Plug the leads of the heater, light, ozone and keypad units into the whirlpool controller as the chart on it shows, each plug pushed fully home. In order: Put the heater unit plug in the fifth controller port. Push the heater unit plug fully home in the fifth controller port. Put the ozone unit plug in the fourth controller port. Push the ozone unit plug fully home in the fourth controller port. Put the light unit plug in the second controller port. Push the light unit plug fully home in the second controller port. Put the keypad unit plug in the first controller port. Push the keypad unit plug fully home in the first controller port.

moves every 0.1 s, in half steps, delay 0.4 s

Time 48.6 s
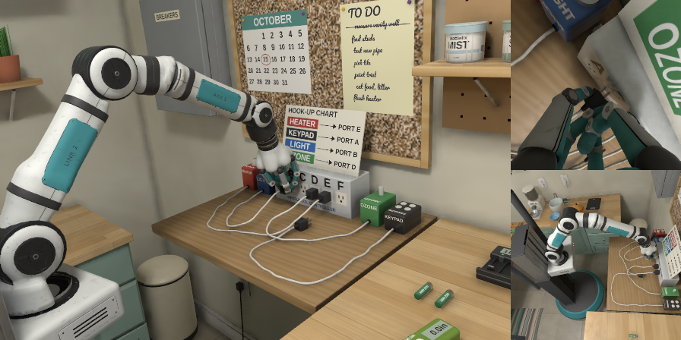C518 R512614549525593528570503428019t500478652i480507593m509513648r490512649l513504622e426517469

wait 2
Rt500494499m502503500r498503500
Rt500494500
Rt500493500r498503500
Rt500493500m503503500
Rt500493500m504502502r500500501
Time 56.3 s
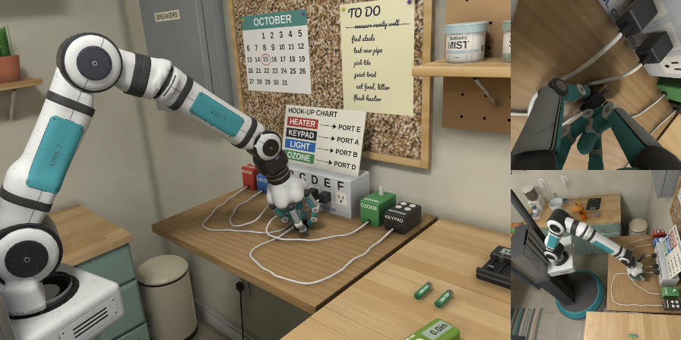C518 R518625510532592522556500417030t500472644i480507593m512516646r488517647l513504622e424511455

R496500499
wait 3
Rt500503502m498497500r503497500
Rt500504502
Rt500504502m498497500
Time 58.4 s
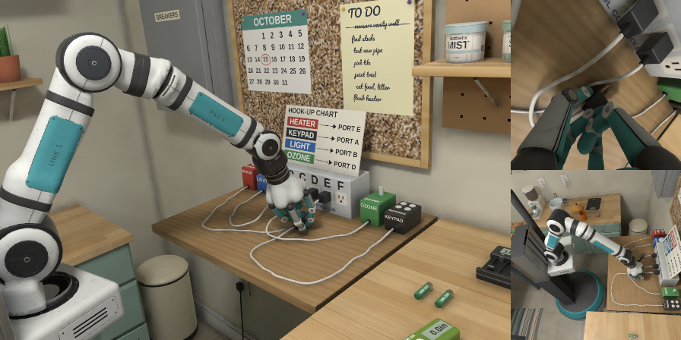C518 R518625510532592522556500417020t500478651i480507593m509513649r491513648l513504622e424510455

R477440548500494500500r500489495
R462470579500492500500
R456490592500490500500
R453496595500490500500
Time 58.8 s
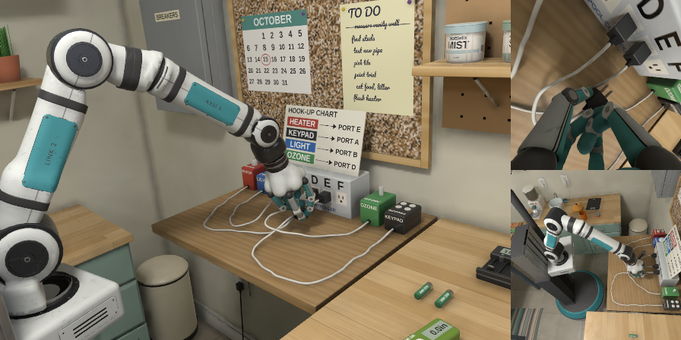C518 R518615510531592522557500418020t500479651i480507593m509514649r491514648l513504622e420508453

R453498595500490500500
R453500595501490502500
R459508588501490502500
R469518574502492499500
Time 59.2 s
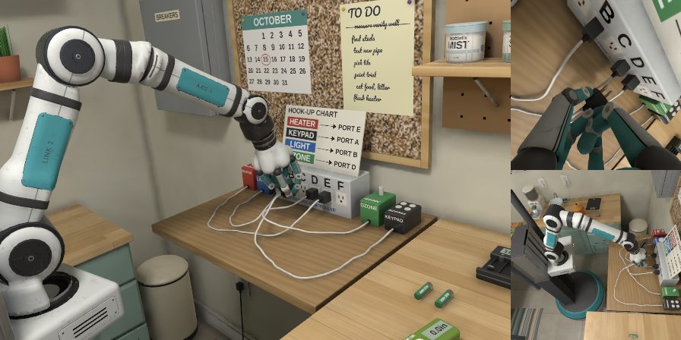C518 R509607528530592523562500422020t500478651i480507593m509513648r491513648l513504622e416508458

R486530545
R500536519
R506524504
hold
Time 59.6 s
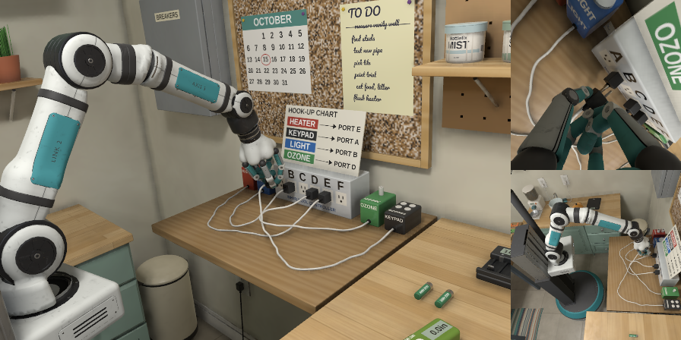C518 R501608546528593525567499426020t500478651i480507593m509513648r491513648l513504622e417510465

hold
hold
hold
hold
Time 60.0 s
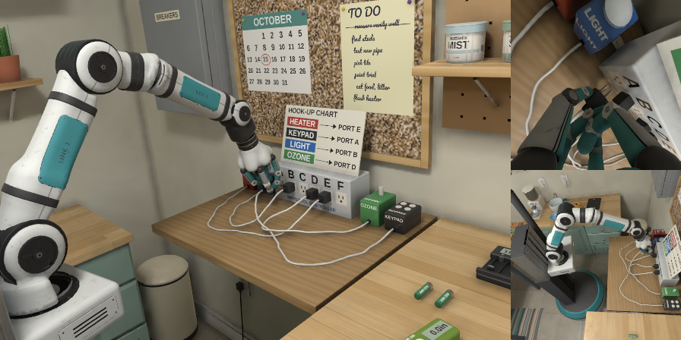C518 R500615553528592526568500427019t500478651i480507593m509513648r491513648l513504622e419514469

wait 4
R510498503505500502500
R518500511510498503500
R518500511
R512498511503500501500
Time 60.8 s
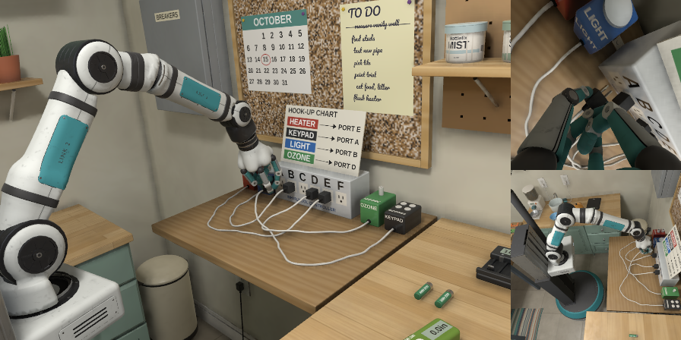C518 R500615553528592526568500427019t500478651i480507593m509513648r491513647l513504622e419513469

R510496509t500509496m498497498r503496499
R511500507t500513495
R511498509t500514494r502497499
R511498509r502495498
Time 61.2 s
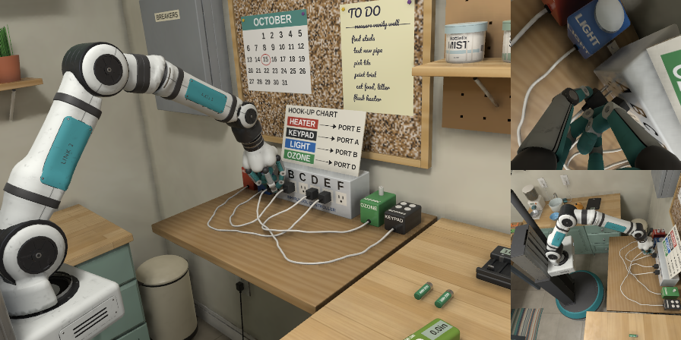C518 R503615556526592530569504428019t500478652i480507593m509513648r491513647l513504622e421515470

R510498505r502493497
Rt500514494r502491496
hold
hold
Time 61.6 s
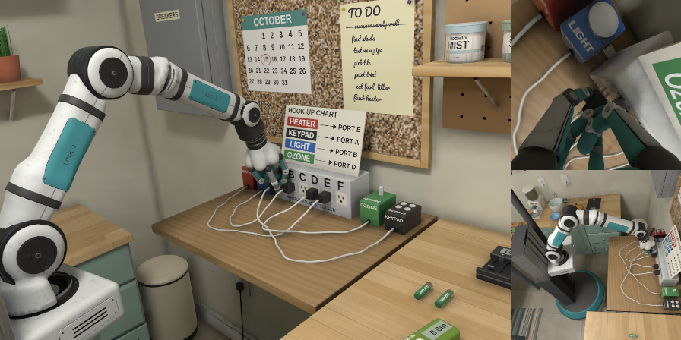C518 R505615558526592530569504428020t500479651i480507593m507514648r491515649l513504622e423517472

hold
Rt500494500m502503500r496502500
Rr495501500
Rt500493500r494501500
Rt500493500m504505502r496502500
Rt500493500m505507503r499503500
Rt500494499r501502499
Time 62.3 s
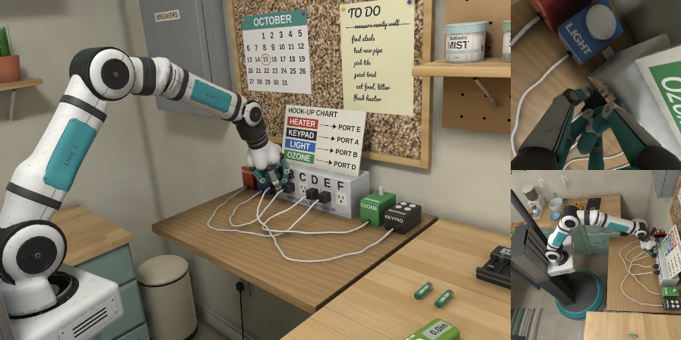C518 R506615558526592530569504428020t500478651i480507593m506514647r491515649l513504622e424517472

Rt500496498m503507503r502500498
Rt500497497m501506502r502499498
Rt500494498m499505502
Rt500491500m498505502r501500500
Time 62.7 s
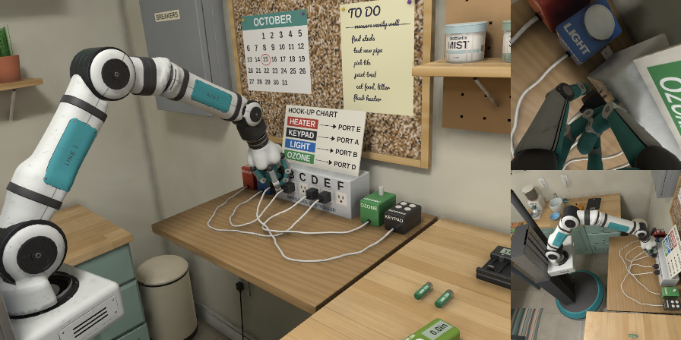C518 R506615559526592530569504427030t500469651i480507593m507514647r485516648l513504622e424517472

Rm497504501
Rm496505501
R498500494500500500500t500498500m497506501
R491494486494500496500m497506502
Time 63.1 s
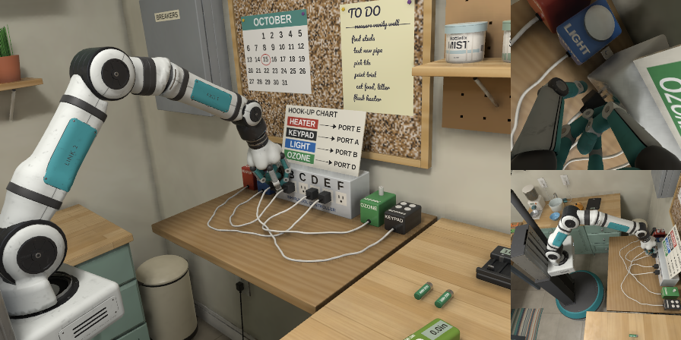C518 R506614559526592530569504427033t500464648i480507593m508515647r488516646l513504622e424517472

R483488476490502489500m498507502
R483486470486502484500m500507502
R490486465483502483500m501505501
R501486468483502483500m504502500
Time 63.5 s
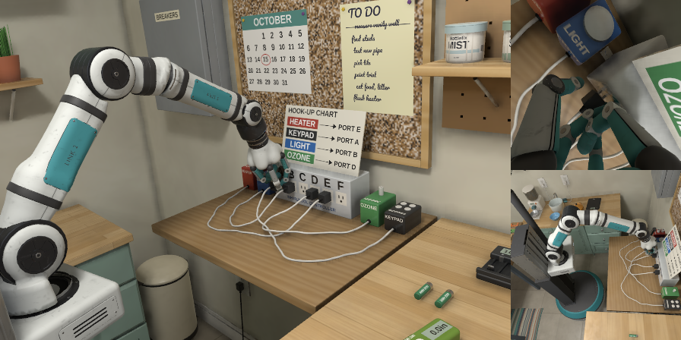C518 R506614559527592530569504428037t500457649i480507593m507515648r488516647l513504622e423517472

R505488473486502484500t500507499m505498499
R505494483490502491500t500510498m505497499
Rt500510498m503497499
Rt500507499m502498499
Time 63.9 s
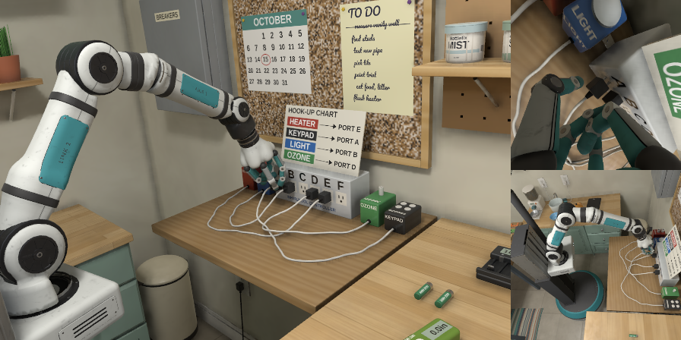C518 R503612553537591521568489427041t500456649i480507593m506521649r488516647l513504622e418514470

hold
hold
Rm500500499
Rt500501499
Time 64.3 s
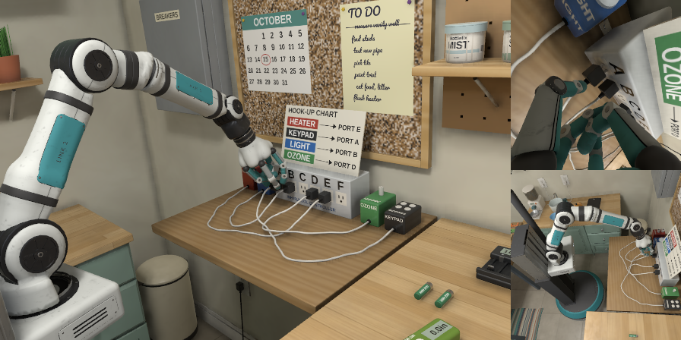C518 R504611549544589514566479428035t500465647i480507593m511518648r488516647l513504622e417513470

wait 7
R504502501
R508504506
R509504507
R507504508
R507502508t500501500
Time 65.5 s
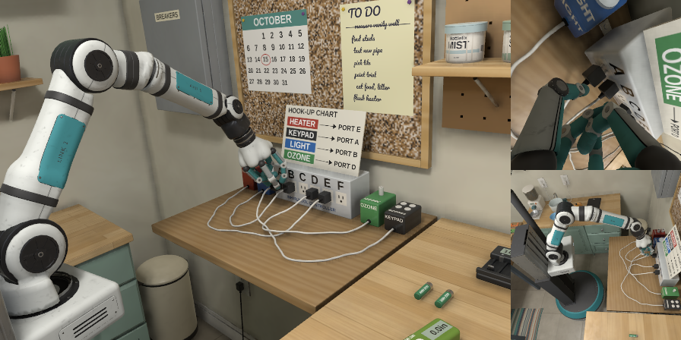C518 R504611549544589514566479428031t500470646i480507593m512517646r488516647l513504622e417513470

R510500509t500500501
R512502511
R514500510t500497502
R517500513
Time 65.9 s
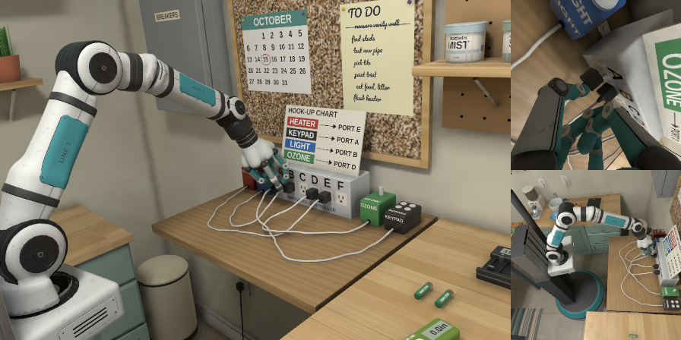C518 R506612551543589513566479428030t500471645i480507593m512517646r488516647l513504622e418514472

R519502512t500497502
R516502509
hold
hold
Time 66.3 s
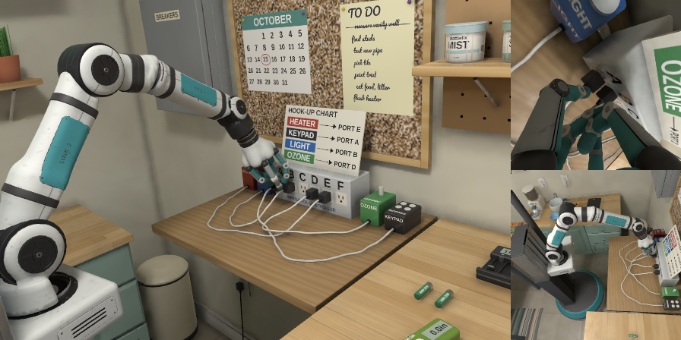C518 R506612552543590513567479428029t500473645i480507593m512517646r488516647l513504622e419515473

hold
Rt500498501
hold
hold
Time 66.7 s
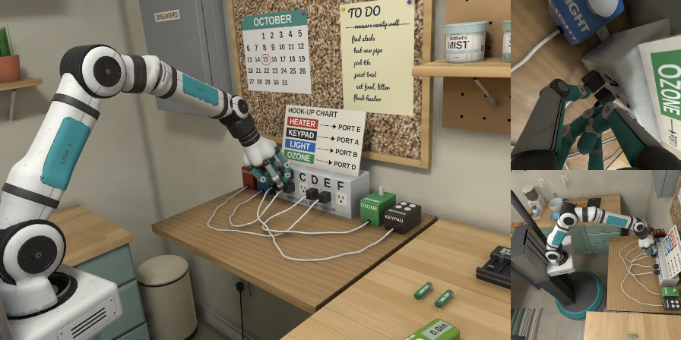C518 R507612553542590514567479429029t500474645i480507593m512517646r488516647l513504622e420516473

R503498497t500498503i531490546m505506500r495507500l464488523
R492492484t500493503i542486550m507509500r493509500l458486524
R475476471t500489502i544485542m508511500r492511500l464488518
R459458461503502501500t500485501i535488518m508511500r492511500l474492506
R448442459506502504500i527491507m508510500r493510500l482495502
R443436458507502508500t500491499i521493503m507510500r493510500l484495501
R442432461508500512500t500492499i518495502m507510500r493510500l487496500
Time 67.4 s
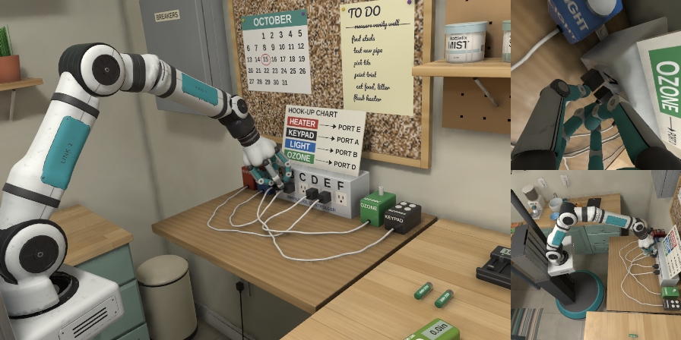C518 R507611552543589514567479428037t500471647i497501627m515521646r485521647l489496640e419515472

R443432463509500514500t500491499i514496501m507510500r493510500l488496500
R443434463508500516500t500490500i512496500m507510500r493510500l488496500
R443436465508500516500t500489500i512496500m507510500r493510500l488496500
R453448470506500513500t500489500i512496500m507510500r493510500l488496500
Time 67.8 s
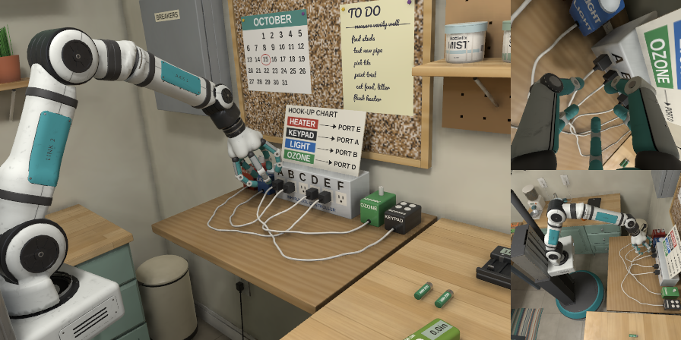C518 R496600544541590517566484427067t500456647i536488646m524533646r476533647l462488647e409506461

R467462478505500509500t500489500i512496500m507509500r493510500l489496500
R483480489t500489500i511496500m507509500r493509500l489496500
R496492495t500489500i511496500m507509500r493509500l489497500
Rt500489500i511496500m507510500r493509500l489497500
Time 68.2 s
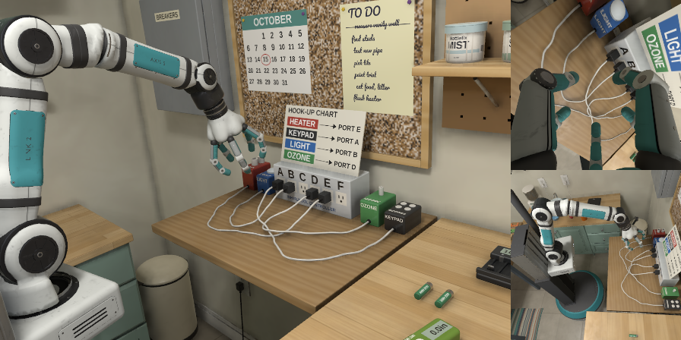C518 R483586536531592523567496426094t500444647i552483647m532545646r468545647l448483647e398501448

Rt500489500i511497500m507510500r493509500l489497500
Rt500489500i511497500m507509500r493509500l489496500
Rt500491501i511497500m507509500r493509500l489496500
Rt500493501i509497500m506508500r494508500l491497500
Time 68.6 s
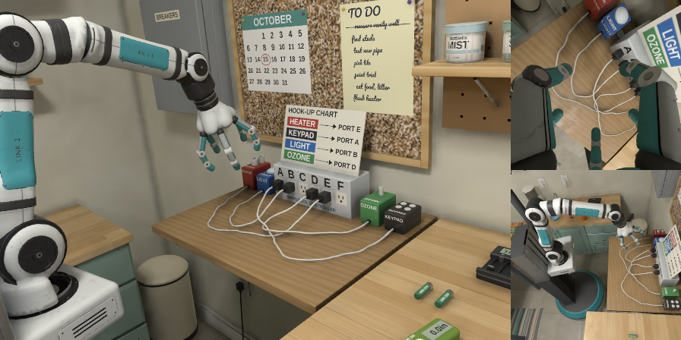C518 R478581534528593525567500426126t500429647i568478647m542557647r458557647l432478647e395500444

Rt500494500
Rt500496499i502499500r499502500
hold
hold
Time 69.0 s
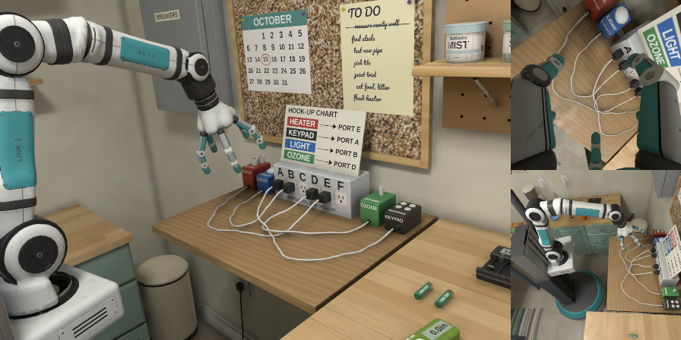C518 R478581534528593525567500426152t500416647i580474647m550568647r450568647l420474647e395500444

hold
hold
hold
hold
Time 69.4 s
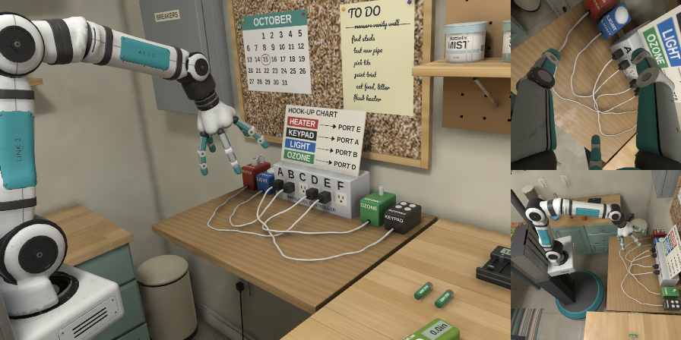C518 R478581534528593525567500426158t500410647i586472647m553573647r447573647l415472647e395500444

hold
hold
hold
hold
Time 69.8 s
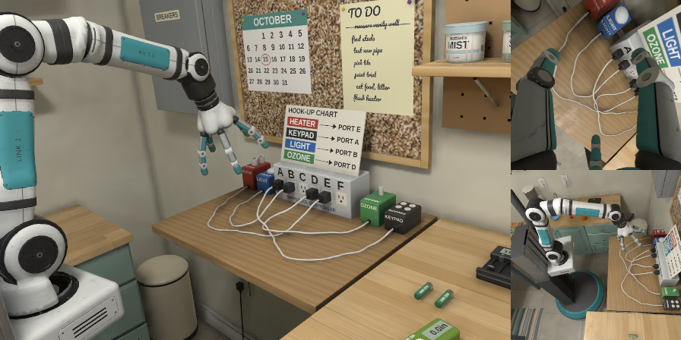C518 R478581534528593525567500426158t500410647i586472647m553573647r447573647l415472647e395500444

hold
hold
hold
hold
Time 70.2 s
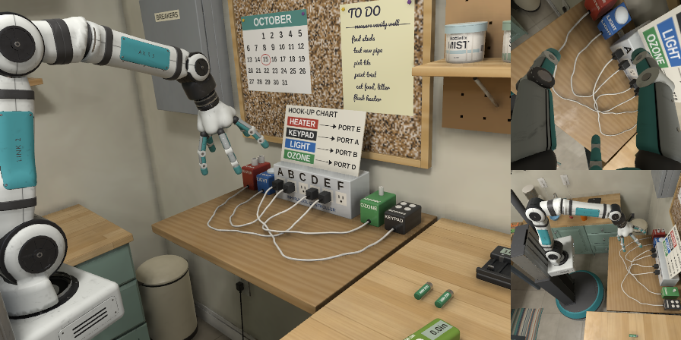C518 R478581534528593525567500426158t500410647i586472647m553573647r447573647l415472647e395500444

done
